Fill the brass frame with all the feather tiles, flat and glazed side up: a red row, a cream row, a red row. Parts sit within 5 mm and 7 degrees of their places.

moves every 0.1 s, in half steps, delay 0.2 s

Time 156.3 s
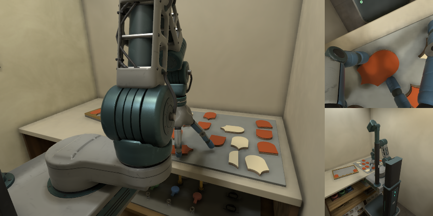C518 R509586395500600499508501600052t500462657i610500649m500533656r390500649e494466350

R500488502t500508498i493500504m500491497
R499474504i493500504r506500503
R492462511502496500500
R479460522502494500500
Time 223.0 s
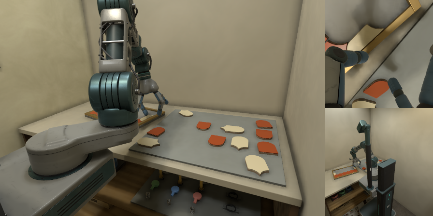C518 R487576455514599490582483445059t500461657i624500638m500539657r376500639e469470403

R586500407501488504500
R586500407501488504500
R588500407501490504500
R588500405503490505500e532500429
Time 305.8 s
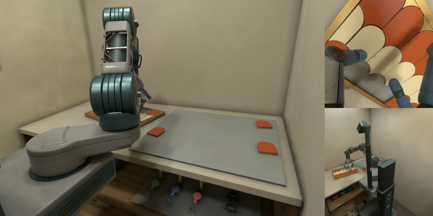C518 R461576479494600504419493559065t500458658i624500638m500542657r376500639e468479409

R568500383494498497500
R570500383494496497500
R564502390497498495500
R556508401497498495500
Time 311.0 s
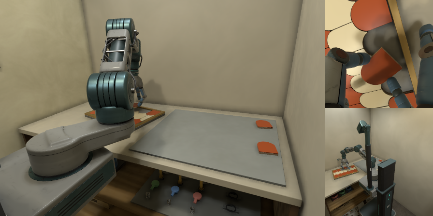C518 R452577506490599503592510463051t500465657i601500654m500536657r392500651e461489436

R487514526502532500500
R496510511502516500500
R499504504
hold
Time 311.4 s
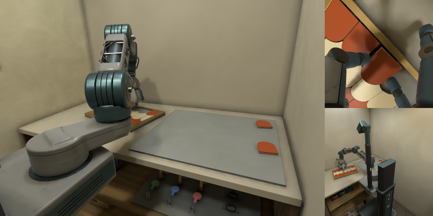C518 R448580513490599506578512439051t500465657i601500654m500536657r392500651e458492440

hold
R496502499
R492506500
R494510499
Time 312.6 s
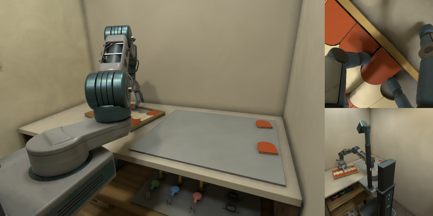C518 R448584513490599507578512439051t500466657i601500654m500536657r392500651e458493441

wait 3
Rt500503499m500494498
Rt500501500m500501500
Rt500498500m500502500
Rt500496500m500504500
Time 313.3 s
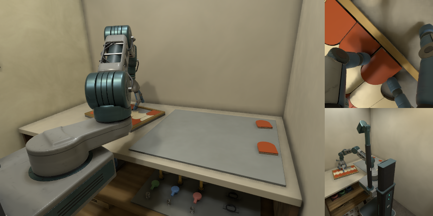C518 R448584512490599507578512439052t500465657i601500654m500536657r392500651e458493440

Rt500488500i506500496m500511500r496500497
Rt500477500i513500492m500527500r493500495
Rt500475500i514500491m500535499
Rt500482500i514500490m500535498r494500495
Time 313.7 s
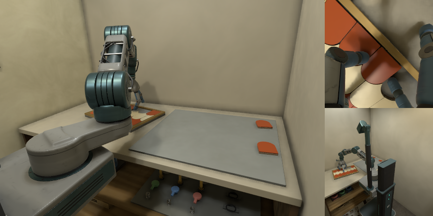C518 R448583512490599507578512439072t500453657i606500652m500544657r389500649e458493440

Ri509500493m500529497r494500495
Ri506500495m500521498r493500494
Ri506500495m500512499r493500494
Rm500505500
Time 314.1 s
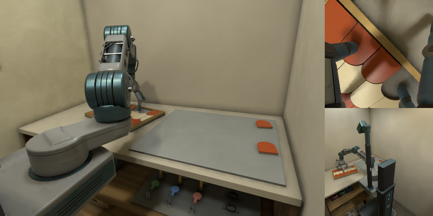C518 R448583512491599507578512439119t500436657i619500643m500575655r383500644e458493440

Rm500499501r497500497
Rm500495502r498500498
Ri501500499m500492502
Rm500490502
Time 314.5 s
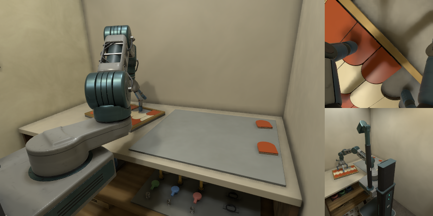C518 R448583512491599507578511439126t500436657i623500639m500580655r377500639e458493440

Rm500488502
Rm500486502
Rm500485502
Rm500485502
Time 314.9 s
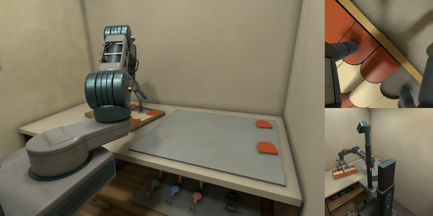C518 R448583512491599506578511438121t500436657i624500638m500576656r376500638e458493440

Rm500486501
Rm500487501
Rm500488501
R498502502
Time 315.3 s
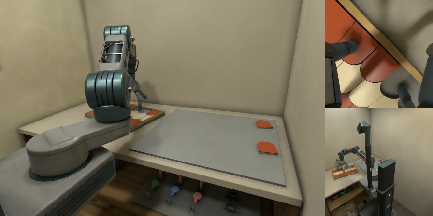C518 R448583512491599506578511438112t500436657i624500638m500566657r376500638e458493440

R498492502
R498480502m500495500
R505476495m500503499
R517488487m500507499
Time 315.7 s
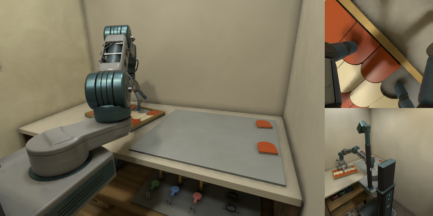C518 R448582512491599507578511439103t500436657i624500638m500557658r376500638e458492440

R536498470
R559500450498500500500m500505500
R581500432
R595502419498500498500
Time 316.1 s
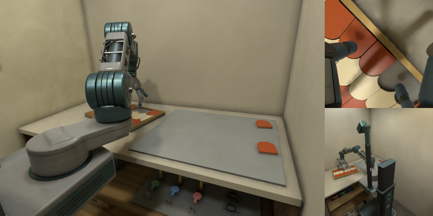C518 R453580508490599507578512439108t500436657i624500638m500563657r376500638e462488434

R602502414e554476431
R603500412496500497500e553482429
R603502410
R603502412
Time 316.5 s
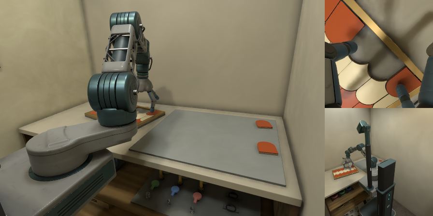C518 R474580491492599507578510439110t500436657i624500638m500564658r376500638e474483420

R603502412496500497500
R603500412
R603500412496500497500
R605502413
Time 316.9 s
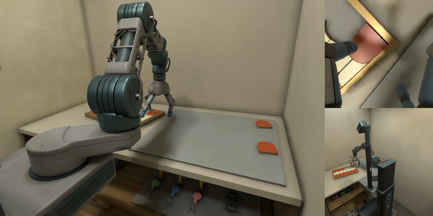C518 R496580471493600505579508439110t500436657i624500638m500564658r376500638e483479406

R605502413498500498500
R603502412498500498500e541504447
R603502412496500497500e541508449
R603502410
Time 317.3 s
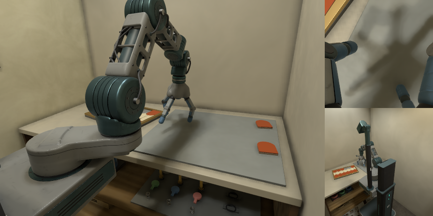C518 R518580452495600504579507439110t500436657i624500638m500564658r376500638e492478395

R603502412498502498500
R602502414499502496500
R603502412497500495500
R603502412
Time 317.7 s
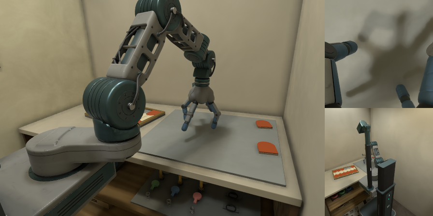C518 R540581433496600503579505439110t500436657i624500638m500564658r376500638e501480385

R605502413498500498500
R605502413498502498500e548532461
R598502417499502496500e546536462
R586500425499500496500
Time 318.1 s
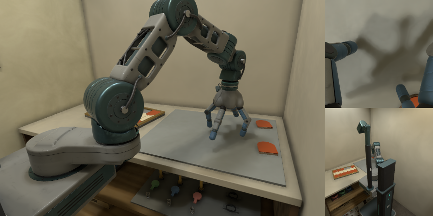C518 R563581414498600502579503439110t500436657i624500638m500564658r376500638e511486377

R566500442
R544502464498500498500
R524506480
R509516494
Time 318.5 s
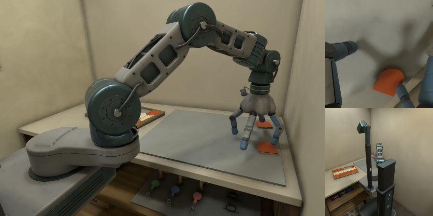C518 R580581400499600501579501439110t500436657i624500638m500564658r376500638e518492372

R502520500
R500516502
R495508503
R487502504
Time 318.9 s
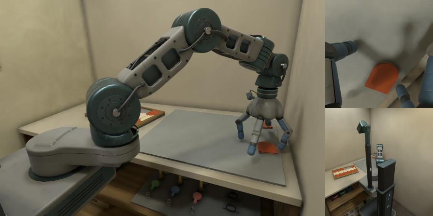C518 R582585398500600500579501439110t500436657i624500638m500564658r376500638e520493372

R483500505
R483498505
R485500503
hold
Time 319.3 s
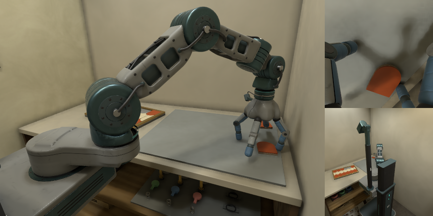C518 R579585399500600500579500439110t500436657i624500638m500565658r376500638e518491372

R502492500
R509478498
R511476498
R504486499
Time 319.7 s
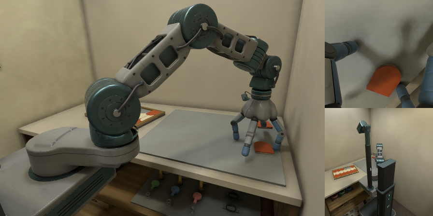C518 R578584399500600500579500439110t500436657i624500638m500565658r376500638e517490372

hold
R500500500
hold
R503492496500496500500t500513500m500488500
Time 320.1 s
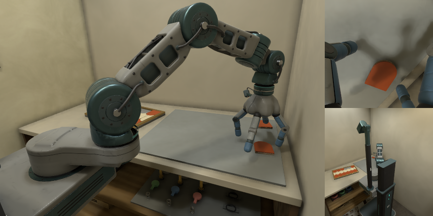C518 R579581399500600500579500439110t500436657i624500638m500565658r376500638e517490372

R504476491500488500500
R506472481500476500500t500512500m500488500
R510484471498462500500t500512500m500488500
R510502471498460500500t500512500m500488500
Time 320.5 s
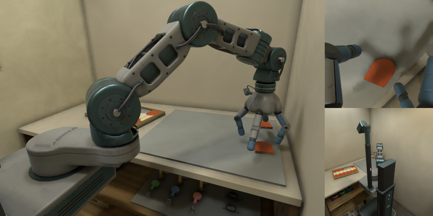C518 R580578397500600500584500446088t500448657i624500638m500555658r376500638e517489371

R508514479500468500500t500510500m500488500
R505516487500480500500t500503500m500494499r501500501
Rt500502500m500495499r499500500
Rt500502500m500496499r500500501
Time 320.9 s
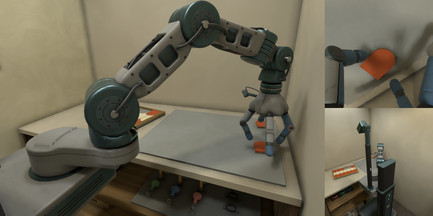C518 R582579392500600500595500468064t500459657i624500638m500542658r376500638e518490368

Rt500506499i498500502m500492498r504500503
Rt500501500i500500499m500498500r501500500
R500508500m500501501r499500499
R500520502
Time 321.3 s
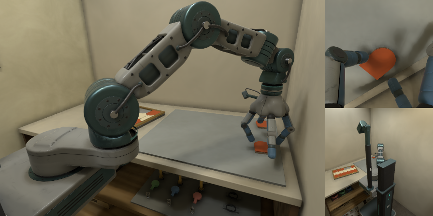C518 R582580392500600500595500468055t500462657i623500639m500537656r378500640e518490368

R498530502500500502500
R500530500e509518498
R500520498
hold
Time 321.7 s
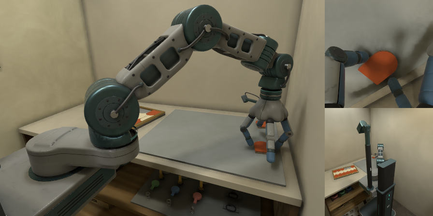C518 R582585392499600500595501469059t500461657i624500638m500539658r376500638e520493369

R498506500
hold
Rt500499500
Rt500504500m500496500
hold
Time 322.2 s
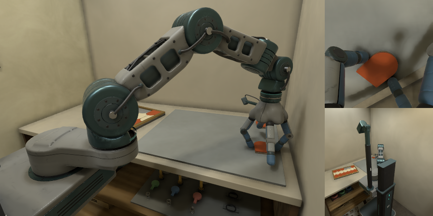C518 R582586392500600500595500469058t500461657i624500638m500538657r376500638e520493368

hold
Rt500505500m500495500
Rt500499500
Rt500501500m500499500
Rt500503499i499500501m500494498r502500502
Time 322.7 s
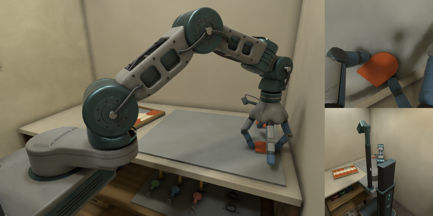C518 R582585392500600500595500468055t500463658i624500638m500538658r376500638e520493368

Rt500507498i496500504m500490497r506500506
Rt500509497i493500506m500487496
Ri493500506r507500506
Ri493500506r507500506
Ri493500505r508500506
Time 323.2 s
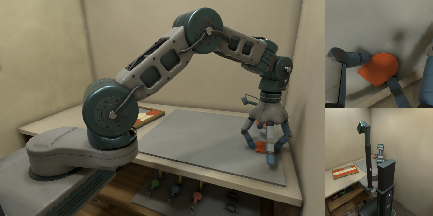C518 R582586392500600500595500468052t500465657i620500642m500536657r381500642e520493368

Ri493500505r507500505
Ri494500504
R496496499i493500505r505500503
R498482500i493500504r505500503
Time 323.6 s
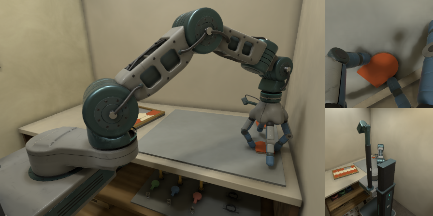C518 R582586392500600500595500468051t500466657i612500648m500536657r389500649e520493368

R495466505502498500500m500488496r505500503
R485458515500492500500i499500501r505500503
R466464530500480500500i497500502r505500503
R445476550500464500500
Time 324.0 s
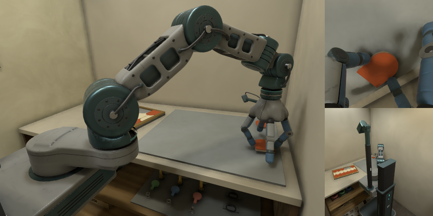C518 R580580393500600500596500471051t500466657i605500653m500536657r395500652e517490368

R426488565500452498500i500500499
R413496579500444498500
R406498584498440498500i501500499e450476527
R406498585500438498500i495500502e454482528
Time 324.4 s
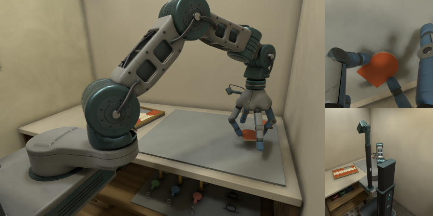C518 R566577407501600500600499504051t500466657i604500653m500536657r398500654e508483372

R406498585500438498500i493500503e454484528
R405500587500438498500
R403500587502438498500
R404500585502438500500
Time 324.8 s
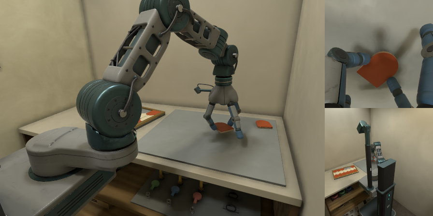C518 R548577423503600501590497543051t500466657i600500655m500536657r398500654e498479379

R406498584502438500500
R406500585502438498500
R406500585502438498500
R406500585502438500500
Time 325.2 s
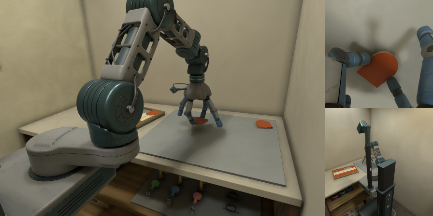C518 R528577441503600504561495579051t500466657i598500655m500536657r398500654e490477387

R406500585504438501500e473512546
R406500585504438501500e471514543
R406498585504438501500e472514551
R405498587504438501500e471514555
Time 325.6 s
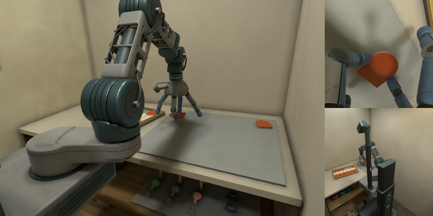C518 R507577460501600507519493598051t500466657i598500655m500536657r398500654e483479397

R406500585504440501500e470518559
R406500584504440501500e469522563
R408500586504438501500e468526567
R405500587504438501500e466530571
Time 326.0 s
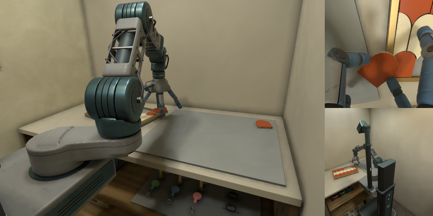C518 R487577478497600508473491596051t500466657i598500655m500536657r398500654e477483410

R411502580504442503500
R421506572502448502500
R440512556502460500500
R460518539504474501500
